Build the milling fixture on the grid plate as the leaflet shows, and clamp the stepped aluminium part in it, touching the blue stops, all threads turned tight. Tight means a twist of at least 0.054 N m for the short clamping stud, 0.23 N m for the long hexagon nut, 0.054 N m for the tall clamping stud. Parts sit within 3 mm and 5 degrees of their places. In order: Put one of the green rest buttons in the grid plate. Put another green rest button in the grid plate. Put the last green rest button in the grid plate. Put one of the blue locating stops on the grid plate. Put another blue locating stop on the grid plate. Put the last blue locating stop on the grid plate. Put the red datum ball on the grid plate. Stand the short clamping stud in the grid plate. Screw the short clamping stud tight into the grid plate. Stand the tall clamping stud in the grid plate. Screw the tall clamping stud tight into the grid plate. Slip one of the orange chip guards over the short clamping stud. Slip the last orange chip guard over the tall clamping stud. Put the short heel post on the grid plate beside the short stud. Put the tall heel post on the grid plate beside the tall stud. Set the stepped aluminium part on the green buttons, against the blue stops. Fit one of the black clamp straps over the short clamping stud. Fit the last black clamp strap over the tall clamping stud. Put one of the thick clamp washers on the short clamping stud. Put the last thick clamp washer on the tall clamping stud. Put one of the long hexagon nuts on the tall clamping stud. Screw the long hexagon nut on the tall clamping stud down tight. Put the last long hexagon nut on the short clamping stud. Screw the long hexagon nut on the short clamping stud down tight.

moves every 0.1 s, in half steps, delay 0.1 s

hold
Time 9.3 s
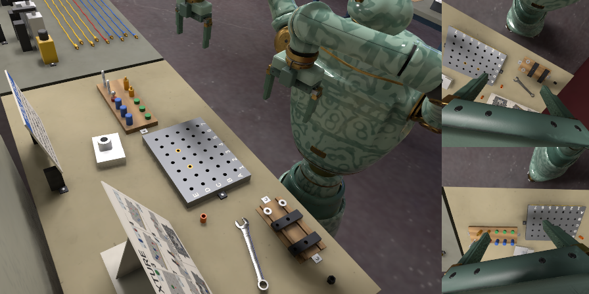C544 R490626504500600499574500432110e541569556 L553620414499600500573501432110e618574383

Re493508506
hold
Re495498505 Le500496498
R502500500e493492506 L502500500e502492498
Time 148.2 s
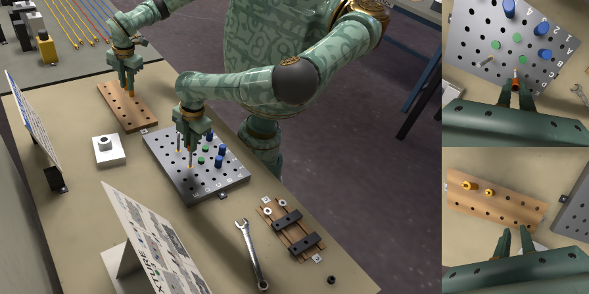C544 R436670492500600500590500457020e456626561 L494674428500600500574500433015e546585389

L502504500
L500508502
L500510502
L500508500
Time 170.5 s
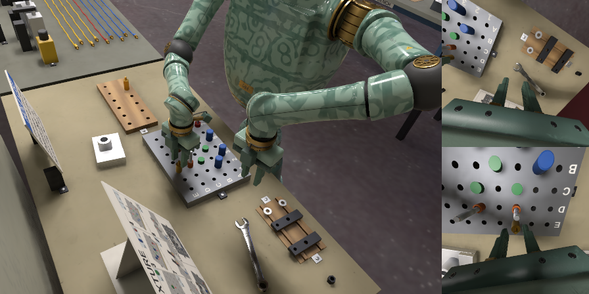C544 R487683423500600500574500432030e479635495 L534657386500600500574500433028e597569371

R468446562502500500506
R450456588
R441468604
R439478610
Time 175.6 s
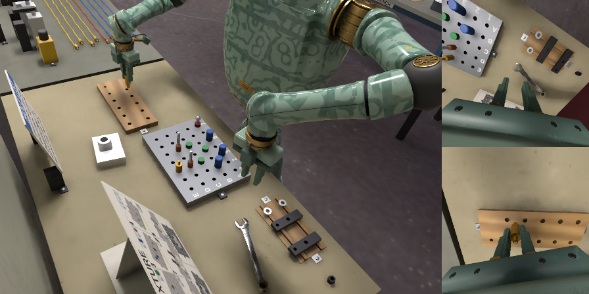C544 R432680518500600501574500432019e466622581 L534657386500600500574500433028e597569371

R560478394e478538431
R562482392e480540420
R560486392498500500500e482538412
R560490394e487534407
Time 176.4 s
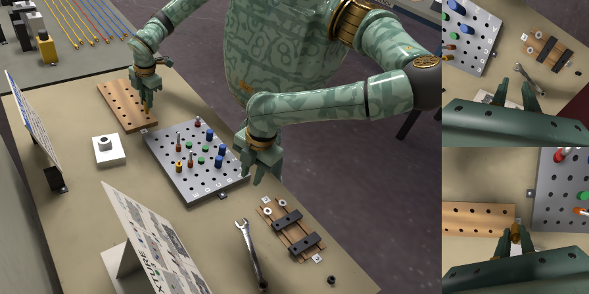C544 R458676471500600501574500432019e461636541 L534657386500600500574500433028e597569371

R560502394e521514394
R560506394e532512396
R559512398e541510402
R549518419
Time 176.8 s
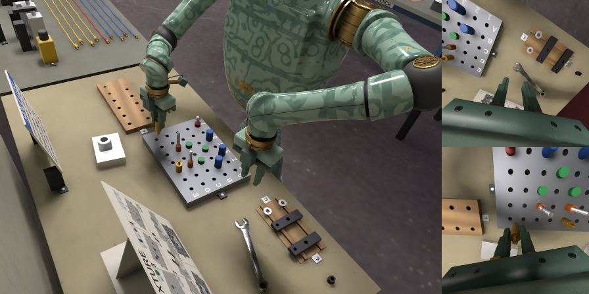C544 R471678447500600501574501433019e467638517 L534657386500600500574500433028e597569371

R533526442
R517530472
R505528493
R500518502
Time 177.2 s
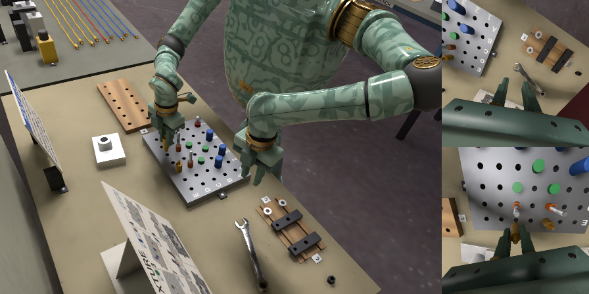C544 R475683439500600501574500433019e473640510 L534657386500600500574500433028e597569371

R500506502498502500500
hold
hold
R498498502
hold
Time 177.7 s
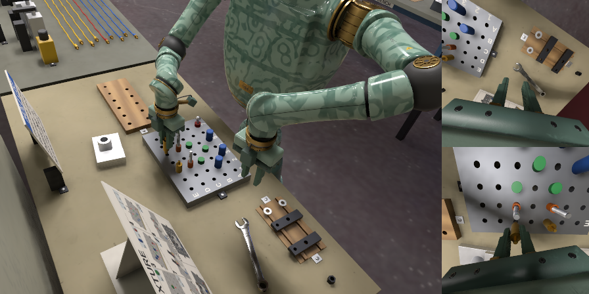C544 R476684439500600500573500432019e473640511 L534657386500600500574500433028e597569371

hold
hold
R502500502
R504502501500498500500
R504502501
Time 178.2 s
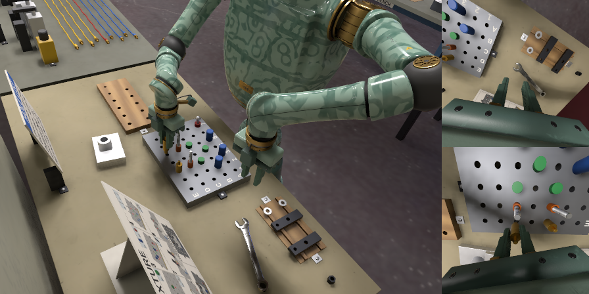C544 R476685439500600500574500433019e473640511 L534657386500600500574500433028e597569371

R504502501
R502504502
R502506502
R502508502
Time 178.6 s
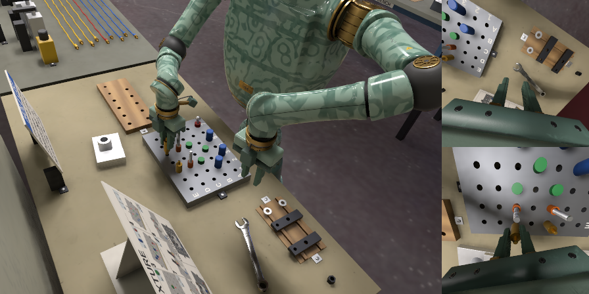C544 R476686440500600500574500432019e473641511 L534657386500600500574500433028e597569371

R500510502
R500510500
R500512502
R500510502
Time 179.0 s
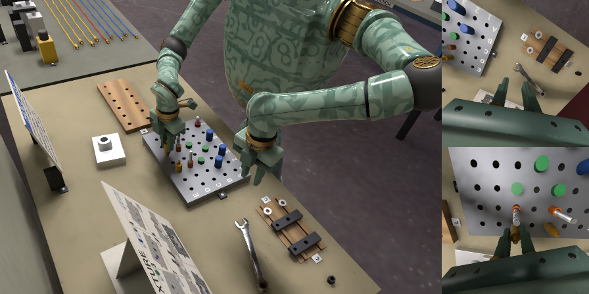C544 R476689440500600500574500433019e474641511 L534657386500600500574500433028e597569371

R500510502
R500508502
hold
R500500502500500500511
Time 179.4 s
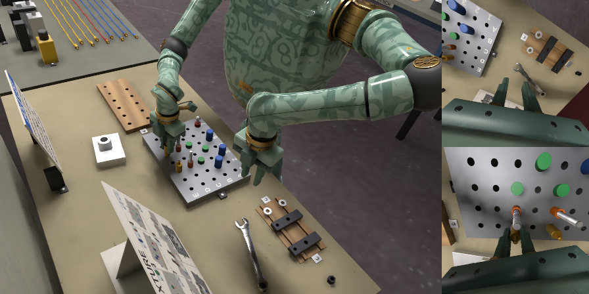C544 R476690440500600500574500433019e475642512 L534657386500600500574500433028e597569371

hold
hold
hold
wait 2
R500482500
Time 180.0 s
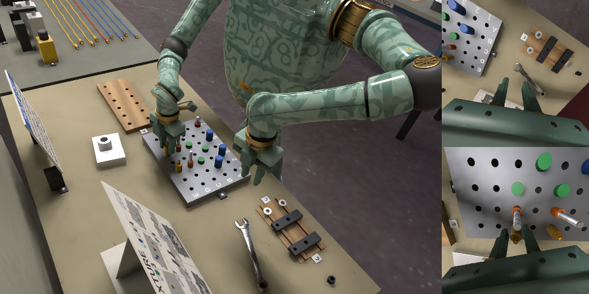C544 R476690440500600500574500432030e475642512 L534657386500600500574500433028e597569371

R500464500
R500450500
R494446501
R468450504
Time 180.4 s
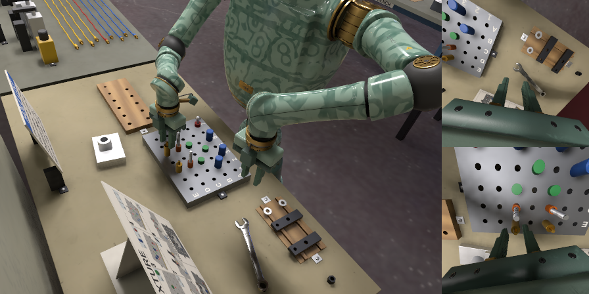C544 R475679440500600499574499433030e472639511 L534657386500600500574500433028e597569371

R438460508502500500530e472478502
R408474510
R384490513
R374500513
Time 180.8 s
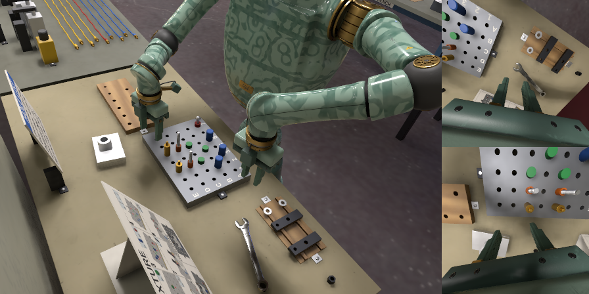C544 R457675442501600500574500433060e465634512 L534657386500600500574500433028e597569371

R374512513
R378526513500500502500
R388536512
R422540510
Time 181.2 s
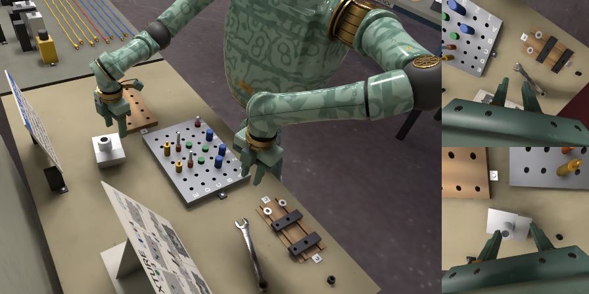C544 R431680445501600501574499433060e460628510 L534657386500600500574500433028e597569371

R458536504
R484522501
hold
hold
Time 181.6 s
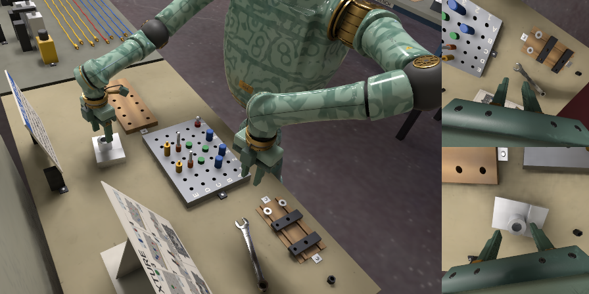C544 R425685445500600500574500433060e459627509 L534657386500600500574500433028e597569371

hold
hold
hold
R504516497
R505534497
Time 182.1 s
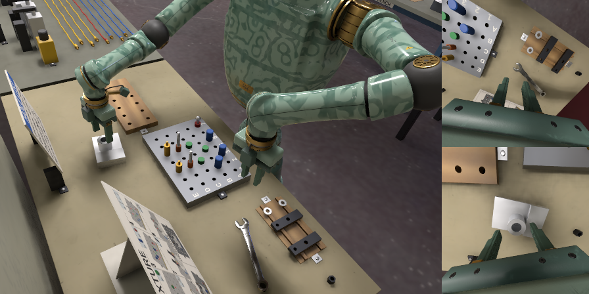C544 R425685445500600500574500433060e460627508 L534657386500600500574500433028e597569371

R505540497
R502536500
R500522500
hold
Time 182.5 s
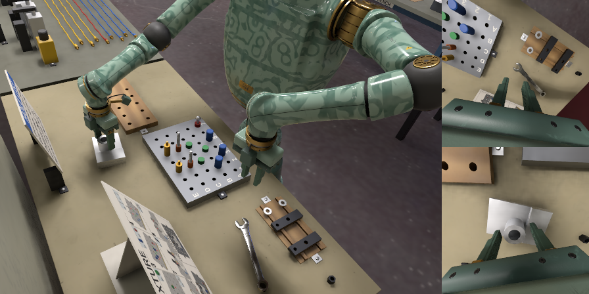C544 R426694445500600500574500433060e461628507 L534657386500600500574500433028e597569371

hold
R500498502500500500470
hold
hold
hold
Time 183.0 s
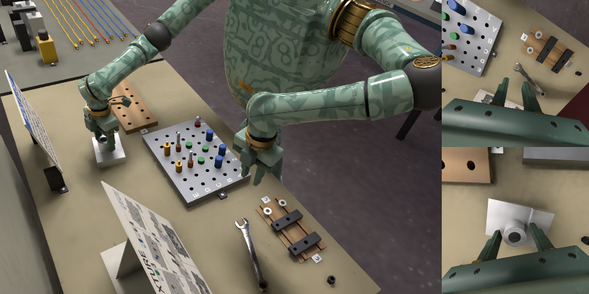C544 R426694445500600500574500433058e461628507 L534657386500600500574500433028e597569371

hold
hold
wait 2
R502480500
R504458499500494502500
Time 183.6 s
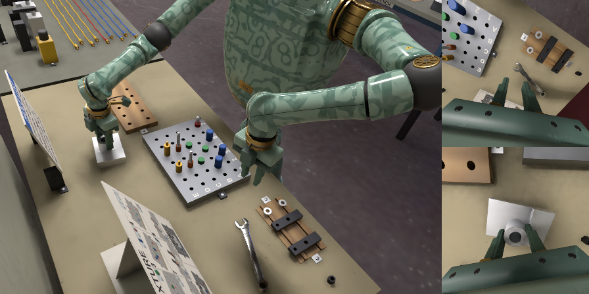C544 R426694445501600500574500433042e461628507 L534657386500600500574500433028e597569371

R510428498498472500500
R520406500500448500500
R531406502500432500500
R539418500500426500500
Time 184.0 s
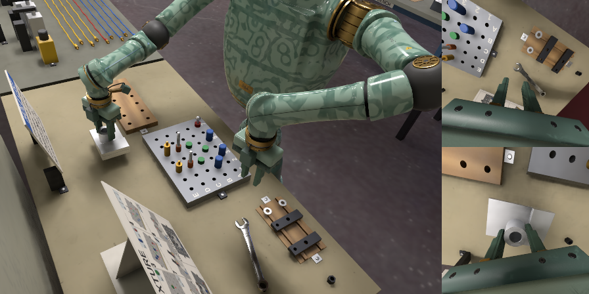C544 R429679445500600500589500455041e458627511 L534657386500600500574500433028e597569371

R543434499500426500500
R545442499500426500500
R549448500500426500500
R553454501500426500500
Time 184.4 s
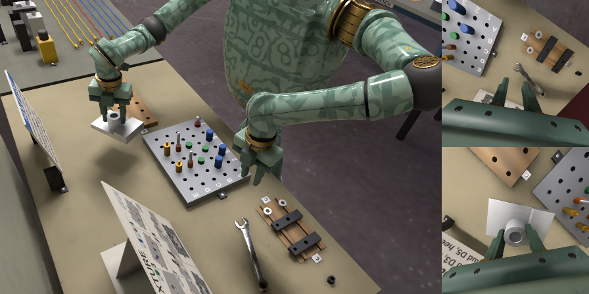C544 R440665445500600500599500517041e456626514 L534657386500600500574500433028e597569371

R553460501502426500500
R555464499502426500500e482478502
R557466499500424498500e476472503
R558472503502424498500e482476502
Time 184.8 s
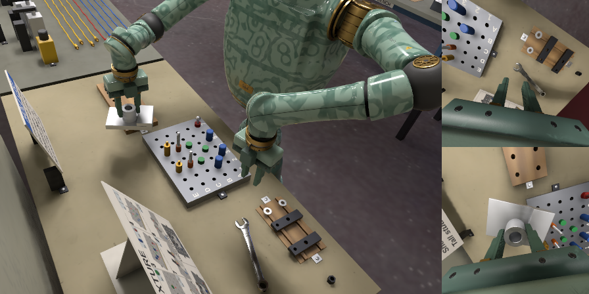C544 R451658445500600500579500562041e453622515 L534657386500600500574500433028e597569371

R560476502502426500500e487476497
R560478502500426500500e493484493
R562480502500426500500e494484491
R564484501502426500500e497486486
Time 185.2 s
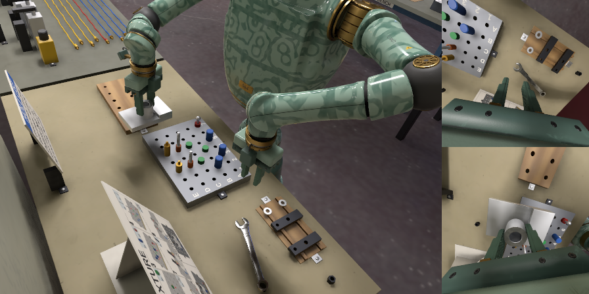C544 R463655445500600500533500594041e451619513 L534657386500600500574500433028e597569371

R564488501502426500500e501492484
R566492501502426500500e502494481
R567496501500426500500e508498480
R570500502500426500500e508498478
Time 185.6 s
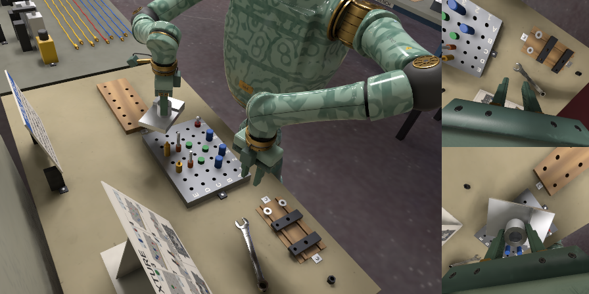C544 R477653445499600500477500597041e453619509 L534657386500600500574500433028e597569371

R574508503502428500500e515508474
R576516503502428500500e527520474
R580534502502432500500e534528479
R578550503500442500500e544542485
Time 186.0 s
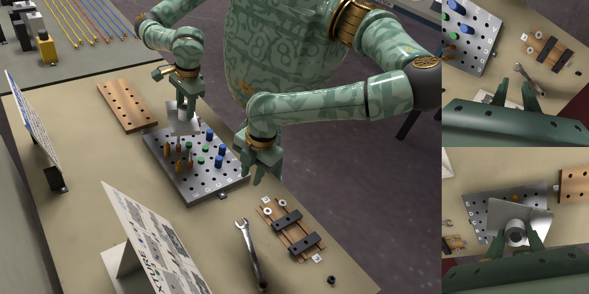C544 R496659445500600500424500565041e459623504 L534657386500600500574500433028e597569371

R558562503500466500500e547554501
R533564503e544552514
R513550503e532538516
R502532502e519522512
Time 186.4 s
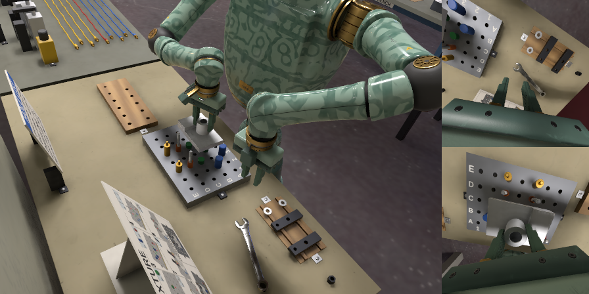C544 R504671446500600500415500552041e468634506 L534657386500600500574500433028e597569371

R500514500e507508507
hold
hold
hold
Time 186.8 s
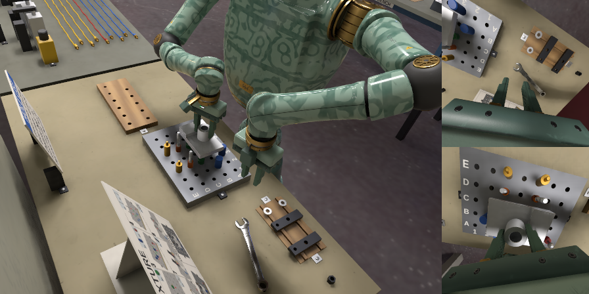C544 R504675446500600500415500553041e470636507 L534657386500600500574500433028e597569371

hold
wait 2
R498504500
R496514501
R498524500
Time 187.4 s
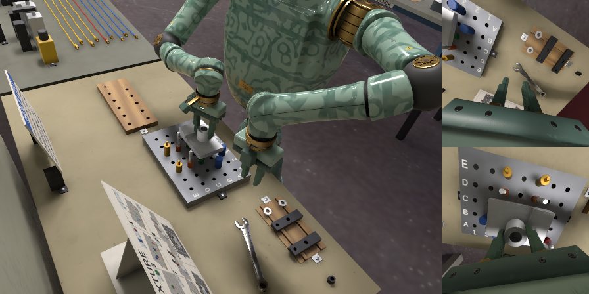C544 R504678445500600500415500553041e470637508 L534657386500600500574500433028e597569371

R500528502
R502522502
R500512502
R504504499
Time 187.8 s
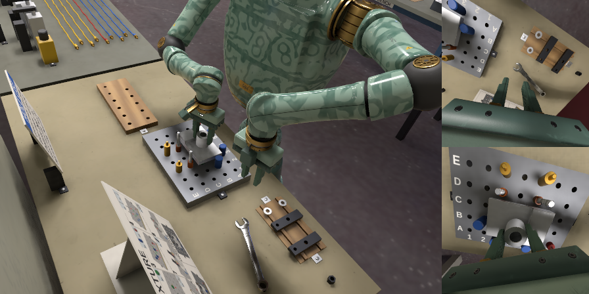C544 R504683445500600500415500553041e473639510 L534657386500600500574500433028e597569371

R508500498
R510496500
R510496500
R508498498
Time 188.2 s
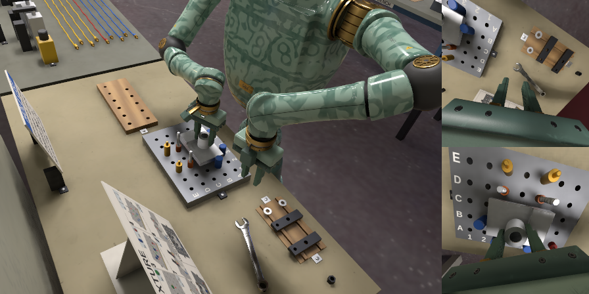C544 R505683445500600500415500553041e474640509 L534657386500600500574500433028e597569371

R508498500
R508498500
hold
R506498501
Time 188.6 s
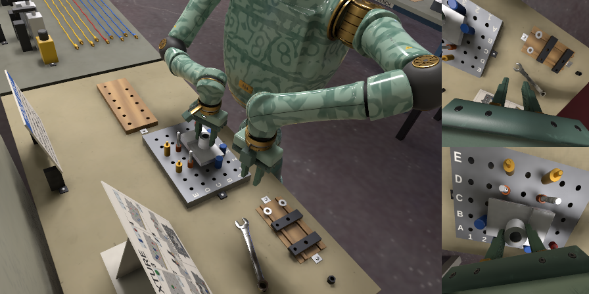C544 R506683445499600500415499553041e474639508 L534657386500600500574500433028e597569371

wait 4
R502494500500500500500
hold
hold
R502496502
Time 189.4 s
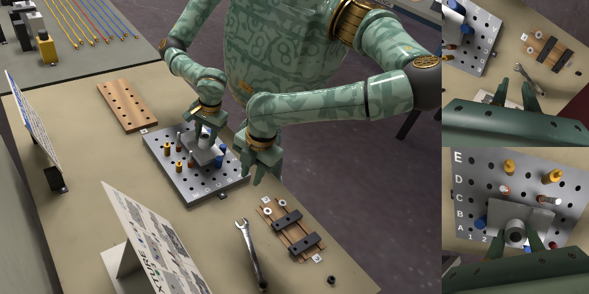C544 R506683445499600500415499553041e474639508 L534657386500600500574500433028e597569371

R500494502500500500500
hold
hold
R502496500
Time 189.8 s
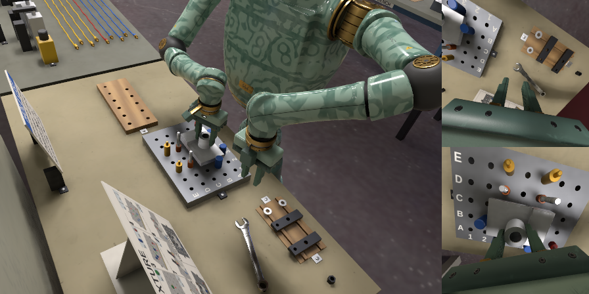C544 R506683445499600500415499553041e474639508 L534657386500600500574500433028e597569371

hold
R502500502500500500514
R506502501500500498500
hold
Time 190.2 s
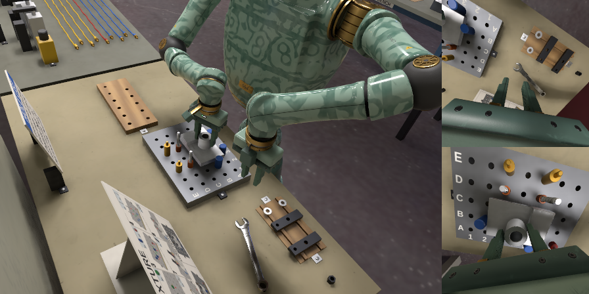C544 R506683445500600500415500553055e474639508 L534657386500600500574500433028e597569371

R500502502
hold
hold
hold
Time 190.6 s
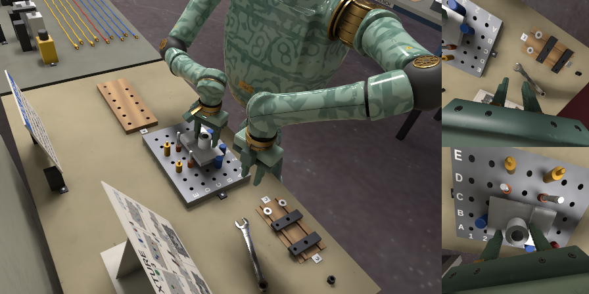C544 R506683445500600500415500553055e474640509 L534657386500600500574500433028e597569371

R500484500 L518508500e520514500
R500466502 L543520499500504500516e547528499
R497454507 L577534497500512500500e576532503
R489450515 L601546496500518500500e600538512
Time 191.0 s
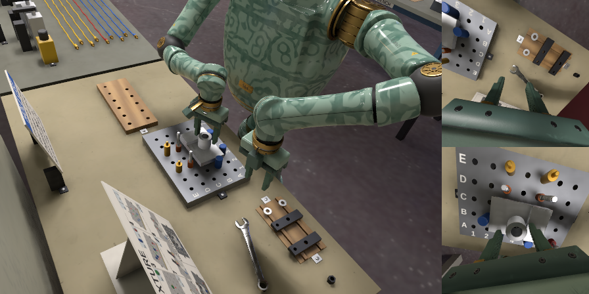C544 R506676446500600500415500553055e471637507 L546663385500600500570500429044e606574371

R465452540 L606562497500522500500e602546520
R440458565 L597576497500524500500e582544524
R425468583 L573594499500522500500e544540516
R418476588 L549604500500518500500e503536504
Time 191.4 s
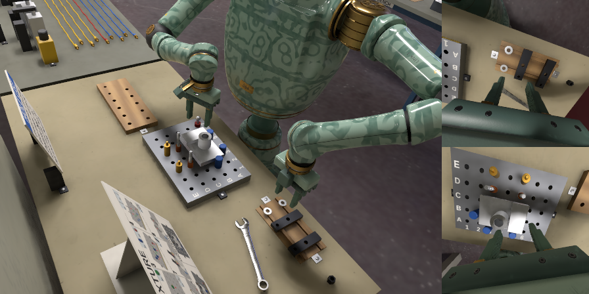C544 R495668458499600499415500553055e459631518 L563678384500600500559500419044e623583375

R416486588 L527586501500510500500
R416490590e471478616 L510556500500504500500
R419492592e483476620 L502526500
R419496592502500500500e492470620 L500506500
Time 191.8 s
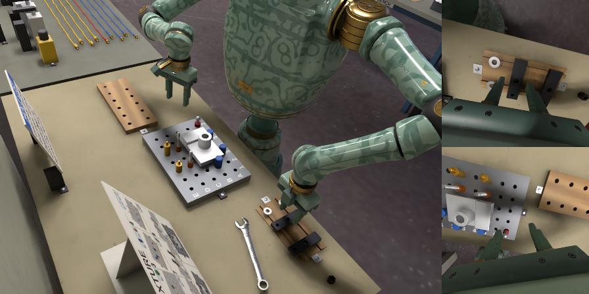C544 R477665477500600499415500553055e452626544 L567692384500600501554500416044e620589374

R416500590e502464618
R416504588502500500500e509458613
R418510588
R425518583
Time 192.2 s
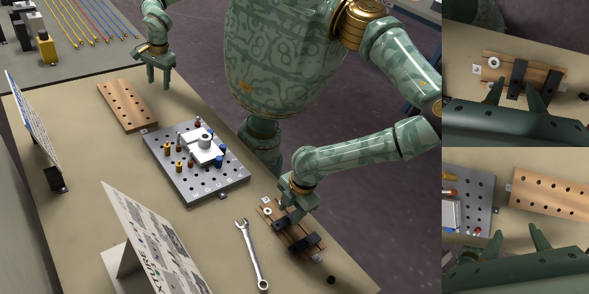C544 R459666497500600499415501553055e454616569 L567692384500600501555500416044e620589374

R446522558
R468522533
R487514515
hold
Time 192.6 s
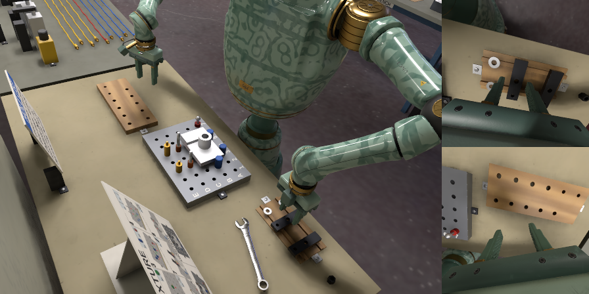C544 R451670506500600500415500553055e456611578 L567692384500600501555500416044e620589374

hold
L500500502
hold
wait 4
R502500498 L502510498
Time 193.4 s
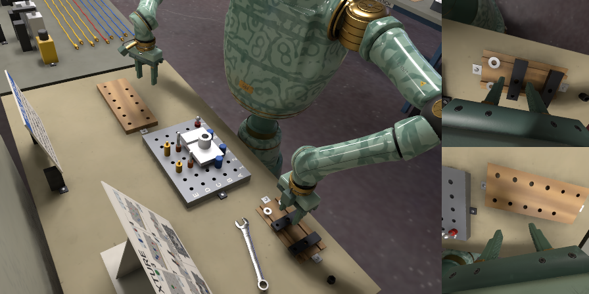C544 R451670506500600500415500553055e456611578 L567692384500600501555500416044e620589374

L503520495
L501524496
L500522498
L500514500
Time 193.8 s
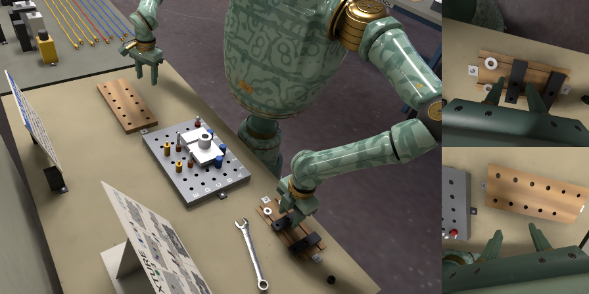C544 R451670505500600500415500553055e456611578 L567696383500600501555500416044e617591374

L500504500498500500500
R500498502
hold
hold
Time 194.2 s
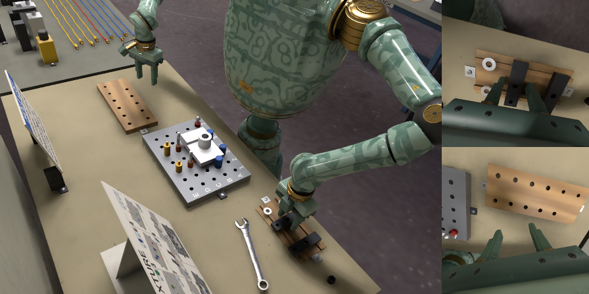C544 R451670506500600500415500553055e456611578 L567698383500600500555500416044e617591374

R500500500 L500498502500500500471
hold
hold
hold
